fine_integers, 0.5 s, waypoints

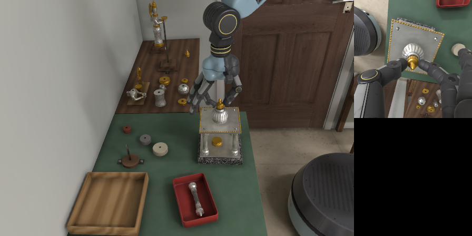R 660 376 226, 0 1 -100, 92 39 1, 20, tips 0 -23 175, 30 98 175, 0 20 178, -30 98 175. Camera 511 1175 808, 28 -73 -62, -95 -30 -8
65959,37636,22575,17290,26226,130,2032,0,-2321,17513,3034,9820,17542,0,2041,17816,-3034,9831,17534

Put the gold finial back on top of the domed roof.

65692,37816,22534,27267,15766,141,531,0,-1618,17311,3034,9810,17550,0,1041,17416,-3034,9822,17541
